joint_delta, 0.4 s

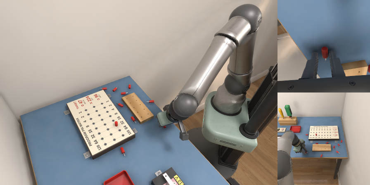R joints -42 19 21 109 -31 66 -51, 329 331 838, 25 -30 -92, 77 64 0, 22. Torso joints 332. Base. Camera 299 847 1499, 20 -69 -70, -95 -31 3

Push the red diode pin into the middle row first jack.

R364579450461363652637500 B500500500
